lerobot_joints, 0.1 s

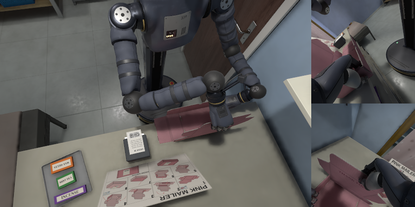R joints 65 14 -58 103 33 -97 72, 559 31 1084, 3 21 -98, 100 -4 2, 0, tips 16 40 124, 21 53 125, 6 52 124, -12 50 121, -27 51 109. L joints 19 27 -14 92 73 -99 -80, 442 193 854, -1 -7 -100, 23 97 -7, 5, tips 15 -36 124, 21 -56 125, 4 -56 125, -12 -54 122, -27 -54 110. Torso joints 758. Base. Camera 634 -320 1739, -35 17 -92, 36 93 4
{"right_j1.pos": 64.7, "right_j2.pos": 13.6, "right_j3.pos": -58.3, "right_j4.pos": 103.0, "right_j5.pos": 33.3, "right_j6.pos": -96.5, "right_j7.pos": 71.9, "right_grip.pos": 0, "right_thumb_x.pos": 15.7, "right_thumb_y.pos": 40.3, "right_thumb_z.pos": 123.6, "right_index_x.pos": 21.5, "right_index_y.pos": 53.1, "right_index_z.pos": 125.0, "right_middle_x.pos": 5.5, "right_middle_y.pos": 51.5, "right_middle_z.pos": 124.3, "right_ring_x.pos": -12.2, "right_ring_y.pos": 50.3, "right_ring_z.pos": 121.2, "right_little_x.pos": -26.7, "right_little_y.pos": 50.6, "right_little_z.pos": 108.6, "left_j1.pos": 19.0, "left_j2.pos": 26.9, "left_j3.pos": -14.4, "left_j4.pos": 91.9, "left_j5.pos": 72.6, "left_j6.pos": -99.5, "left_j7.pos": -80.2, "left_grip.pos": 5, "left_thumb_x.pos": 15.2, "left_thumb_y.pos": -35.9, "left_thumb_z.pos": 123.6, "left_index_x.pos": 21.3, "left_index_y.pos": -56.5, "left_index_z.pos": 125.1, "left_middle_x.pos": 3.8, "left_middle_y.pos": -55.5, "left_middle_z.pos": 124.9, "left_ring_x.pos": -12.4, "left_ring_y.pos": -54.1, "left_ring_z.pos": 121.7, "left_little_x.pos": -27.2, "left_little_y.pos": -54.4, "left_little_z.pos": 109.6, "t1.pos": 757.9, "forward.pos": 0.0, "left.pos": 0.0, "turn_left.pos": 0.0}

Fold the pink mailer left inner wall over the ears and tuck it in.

{"right_j1.pos": 64.5, "right_j2.pos": 13.6, "right_j3.pos": -58.4, "right_j4.pos": 102.8, "right_j5.pos": 33.3, "right_j6.pos": -96.4, "right_j7.pos": 71.9, "right_grip.pos": 0, "right_thumb_x.pos": 15.9, "right_thumb_y.pos": 68.2, "right_thumb_z.pos": 109.6, "right_index_x.pos": 20.2, "right_index_y.pos": 42.3, "right_index_z.pos": 121.0, "right_middle_x.pos": 4.9, "right_middle_y.pos": 42.4, "right_middle_z.pos": 120.1, "right_ring_x.pos": -11.9, "right_ring_y.pos": 47.0, "right_ring_z.pos": 119.8, "right_little_x.pos": -26.9, "right_little_y.pos": 49.9, "right_little_z.pos": 108.6, "left_j1.pos": 19.0, "left_j2.pos": 26.8, "left_j3.pos": -14.4, "left_j4.pos": 91.8, "left_j5.pos": 72.6, "left_j6.pos": -99.4, "left_j7.pos": -80.2, "left_grip.pos": 9, "left_thumb_x.pos": 15.3, "left_thumb_y.pos": -33.4, "left_thumb_z.pos": 123.5, "left_index_x.pos": 21.2, "left_index_y.pos": -59.0, "left_index_z.pos": 125.0, "left_middle_x.pos": 3.9, "left_middle_y.pos": -58.1, "left_middle_z.pos": 124.9, "left_ring_x.pos": -12.4, "left_ring_y.pos": -56.7, "left_ring_z.pos": 121.7, "left_little_x.pos": -27.2, "left_little_y.pos": -57.9, "left_little_z.pos": 109.6, "t1.pos": 757.8, "forward.pos": 0.0, "left.pos": 0.0, "turn_left.pos": 0.0}
